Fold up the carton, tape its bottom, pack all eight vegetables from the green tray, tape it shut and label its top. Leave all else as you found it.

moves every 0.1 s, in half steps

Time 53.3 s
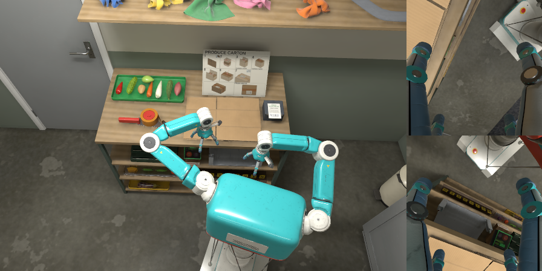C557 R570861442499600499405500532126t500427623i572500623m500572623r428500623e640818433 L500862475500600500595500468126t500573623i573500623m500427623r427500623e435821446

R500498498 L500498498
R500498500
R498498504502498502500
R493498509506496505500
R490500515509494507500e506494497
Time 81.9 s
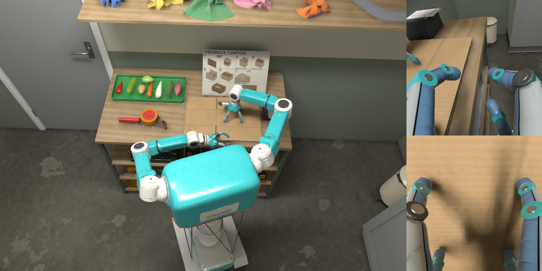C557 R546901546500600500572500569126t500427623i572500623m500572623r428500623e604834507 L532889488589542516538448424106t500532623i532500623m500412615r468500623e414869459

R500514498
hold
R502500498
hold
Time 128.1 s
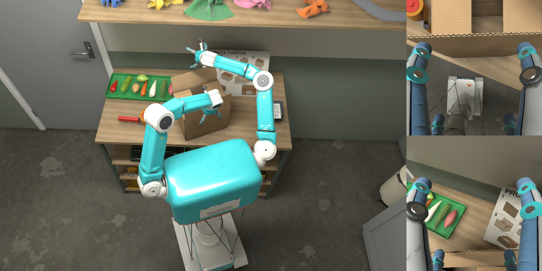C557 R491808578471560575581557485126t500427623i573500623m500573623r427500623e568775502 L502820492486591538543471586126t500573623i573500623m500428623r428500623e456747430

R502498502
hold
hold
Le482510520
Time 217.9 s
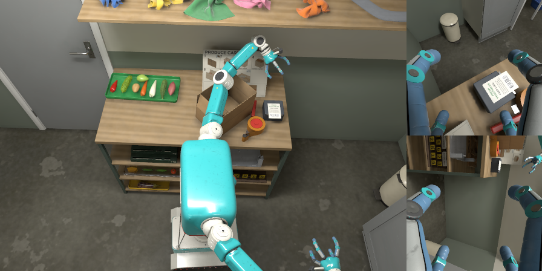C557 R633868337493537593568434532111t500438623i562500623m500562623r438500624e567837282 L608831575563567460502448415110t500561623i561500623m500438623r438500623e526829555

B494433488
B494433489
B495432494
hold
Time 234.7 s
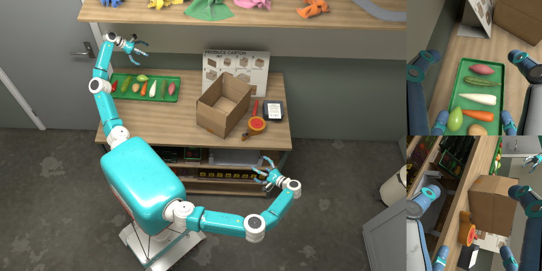C557 R572868434437537569534434567111t500438623i562500623m500562623r438500624e554836349 L407831607574567507554448434110t500561623i561500623m500438623r438500623e355829540

hold
hold
hold
hold
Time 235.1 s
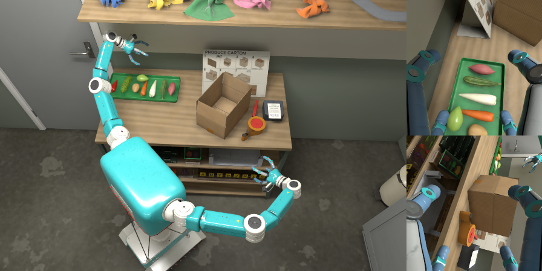C557 R572868434437537569534434567111t500438623i562500623m500562623r438500624e554836349 L407831607574567507554448434110t500561623i561500623m500438623r438500623e355829540

hold
hold
hold
B500500505
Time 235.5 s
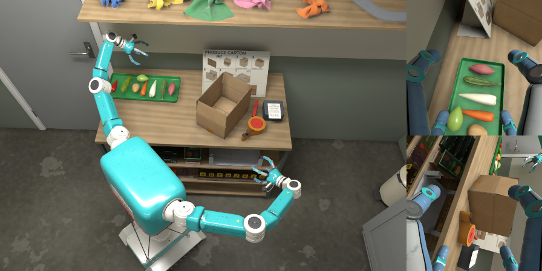C557 R572868434437537569534434567111t500438623i562500623m500562623r438500624e554836349 L407831607574567507554448434110t500561623i561500623m500438623r438500623e355829540

B500500511
B500500512
hold
hold
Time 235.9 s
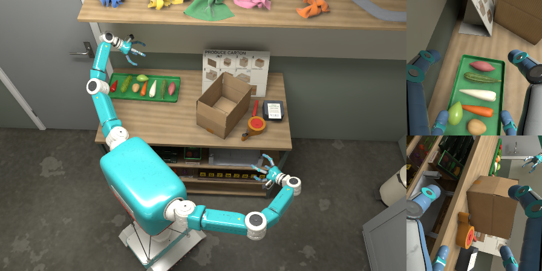C557 R572868437436537567533434568111t500438623i562500623m500562623r438500624e555836352 L403831606574567508555448435110t500561623i561500623m500438623r438500623e352829539

hold
hold
hold
hold
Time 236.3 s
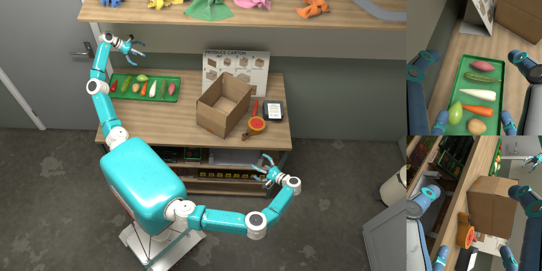C557 R572868437436537567533434568111t500438623i562500623m500562623r438500624e555836352 L402831606574567509555448435110t500561623i561500623m500438623r438500623e352829538

L461524492502496500500e449490470 B500500500
L423552485502492500500e411470434
L406562479500488500500
L415558482500488500500
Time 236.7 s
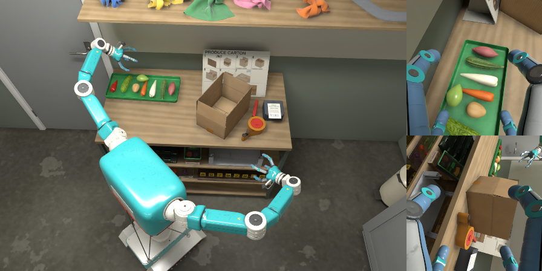C557 R572868437436537567532434568111t500438623i562500623m500562623r438500624e555836352 L387843603573567513560448439110t500561623i561500623m500438623r438500623e338823528

L451536490
hold
hold
hold
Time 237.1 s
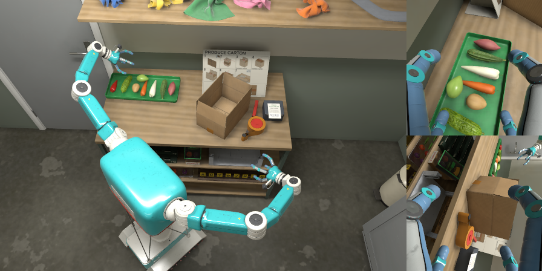C557 R572868437436537567533434568111t500438623i562500623m500562623r438500624e555836352 L383846602573567515561448440110t500561623i561500623m500438623r438500623e336818523

L546494469505506507500t500496500i497500500m500505500r505500500
L591492442508514515500t500488500i489500500m500513500r513500500
R500498496 L607490426508516519500i489500500m500513501r513500501
L607490428508516519500t500492500i489500500m500513501r513500501
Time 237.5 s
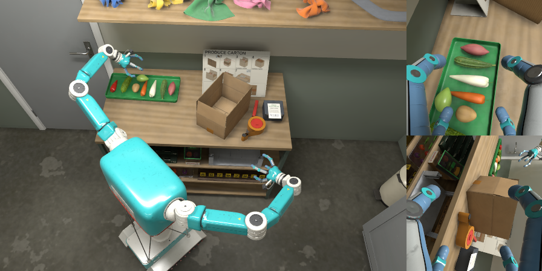C557 R572868437436537567533434568111t500438623i562500623m500562623r438500624e555836352 L401845590566574512560458432088t500551623i552500623m500449623r449500623e335812519

L605492429508516519500t500496500i489500500m500512500r512500500e505504507
L607492428508516519500t500497500i489500500m500512500r511500500
L605494427508518519500t500495500i489500500m500512500r512500500
L598496431506516517500t500493500i488500500m500512500r512500500e542606587
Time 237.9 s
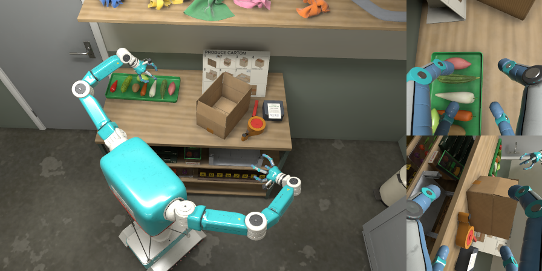C557 R572868437436537567533434568111t500438623i562500623m500562623r438500624e555836352 L421845576557582509556470423073t500547623i542500623m500461623r460500623e338819525

L596494436506514517500t500491500i488500500m500507500r511500500e572602591
L602488433508514517500t500488500i494500500m500506500r506500500e602568580
L607488430510514519500t500488500i494500500m500504500r504500500e614528561
L607490428510516519500t500498500i495500499m500505499r505500499
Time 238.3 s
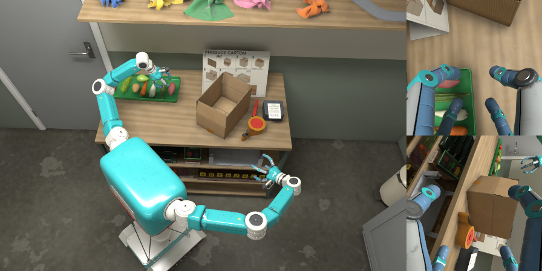C557 R572868437436537567533434568111t500438623i562500623m500562623r438500624e555836352 L445843560545589509550484415050t500533623i531500624m500470623r470500623e357834542

L607490428508516517500t500489497i478500493m500520493r520500493
L607492426508516517500t500497499i497500499m500502499r502500499e627488520
L605492425508518519500t500486496i485500494m500515494r515500494e620464504
L605490425508518519500t500500501i509500503m500491503r490500503e616450489
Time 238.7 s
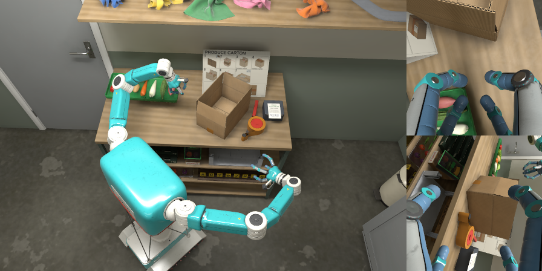C557 R572868437436537567533434568111t500438623i562500623m500562623r438500624e555836352 L468842544533594510540496408030t500525621i519500620m500482620r482500620e385831547

L605490425508516519500e616442475
L605490427510516517500e617442463
R498496500 L605490427510516517500e614448451
L605492425508516517500e616446435
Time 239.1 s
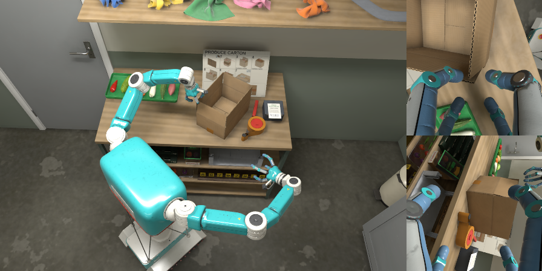C557 R572868437436537567533434568111t500438623i562500623m500562623r438500624e555836352 L491841528521597513528507404043t500528623i528500623m500472623r472500623e411818539

L605492425508516517500e618456421
L601490427508516517500e619472409
L566494449507512513500e580488431
L525498479
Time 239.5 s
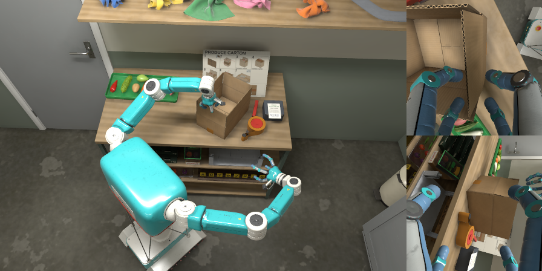C557 R572868437436537567533434568111t500438623i562500623m500562623r438500624e555836352 L509840516511598517518515403043t500528623i528500623m500472623r471500623e435811521

hold
L496496502
L500498498t500498500i497500500m500502500r502500500
L502516502t500490500i489500500m500511500r511500500
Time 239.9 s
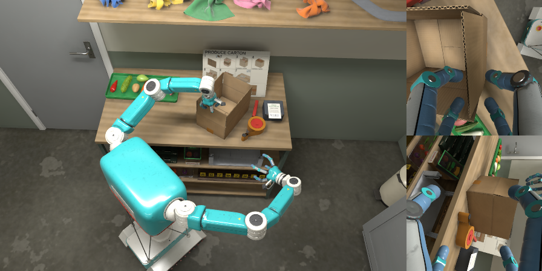C557 R572868437436537567533434568111t500438623i562500623m500562623r438500624e555836352 L509840516512598517518515403041t500527623i527500623m500472623r472500623e435811521

L501538508i491500500m500509500r510500500
L501546512t500493498i488500496m500511496r512500496
L503542508t500499501i498500500m500502500r502500500
L502536504t500495498i491500496m500509496r509500496
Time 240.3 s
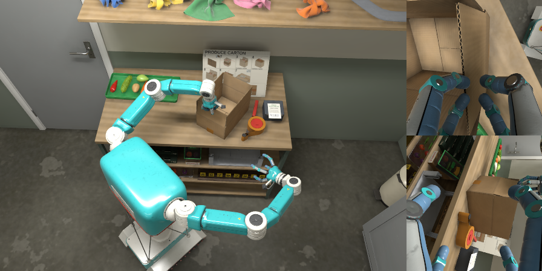C557 R572868437436537567533434568111t500438623i562500623m500562623r438500624e555836352 L509849518512598517518515403023t500519622i517500621m500483621r483500621e434816524

L502534504t500483491i477500487m500523487r524500487
L501544506t500472480i464500471m500536472r537500470
L505544509t500475481i467500471m500532472r532500471
L502518504t500485489i476500481m500523482r523500481
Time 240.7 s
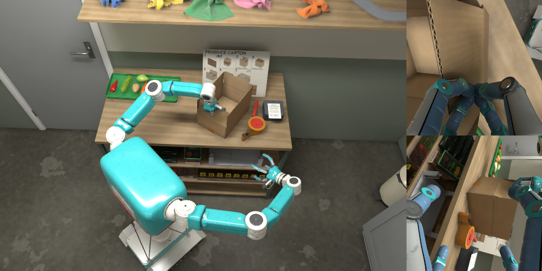C557 R572868437436537567533434568111t500438623i562500623m500562623r438500624e555836352 L510857519512598517518515403000t500506616i505500616m500494615r495500616e434820526

L498502498t500491495i484500489m500516490r515500489
Lt500497498i491500495m500508496r508500495
Lt500503501i499500500m500500501r500500501
Lt500511505i513500506m500486507r487500506
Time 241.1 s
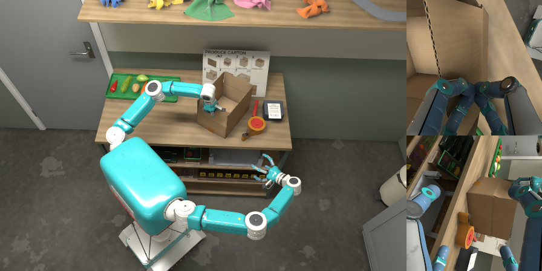C557 R572868437436537567533434568111t500438623i562500623m500562623r438500624e555836352 L510857519512598517518515403003t500509618i507500618m500493617r493500618e434820526

Lt500507505i507500506m500491507r493500506
Lm500493505
Lt500500502m500498503
Lt500497500i497500500m500501501r503500500
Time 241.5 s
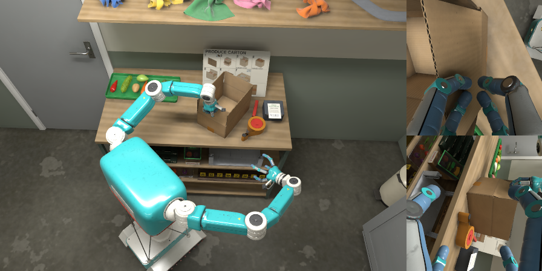C557 R572868437436537567533434568111t500438623i562500623m500562623r438500624e555836352 L510857519512598517518515403015t500515623i513500623m500487623r486500623e434820526

Lt500496500i496500500m500502501r504500500
Lt500495500i495500500m500504500r505500500
Lt500496500i495500500m500504500r504500500
Lt500496500i495500500m500504500r505500500
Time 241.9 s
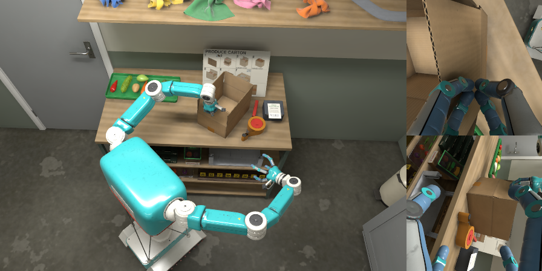C557 R572868437436537567533434568111t500438623i562500623m500562623r438500624e555836352 L510857519512598517518515403006t500510623i509500624m500491623r491500623e434820526

Lt500495500i494500499m500504500r506500499
Li494500499m500505500
Lt500495500i495500499m500506500r505500499
Lt500497499i495500498m500504498r505500498
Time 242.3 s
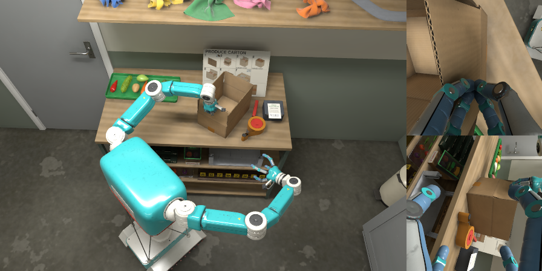C557 R572868437436537567533434568111t500438623i562500623m500562623r438500624e555836352 L510857519512598517518515403002t500508624i507500625m500493625r492500625e434820526

Lt500494497i491500495m500508496r509500496
Li490500495m500508495r510500495
Lt500494497
hold
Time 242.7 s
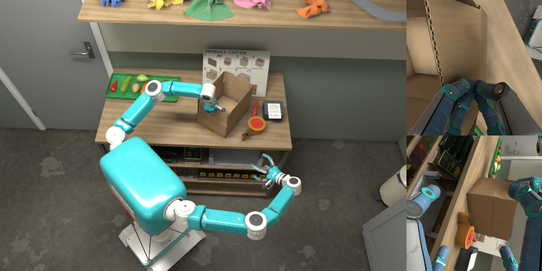C557 R572868437436537567533434568111t500438623i562500623m500562623r438500624e555836352 L510857519512598517518515403001t500507624i507500625m500493624r493500624e434820526

hold
L498498500m500507496
L498498502
Lr508500496
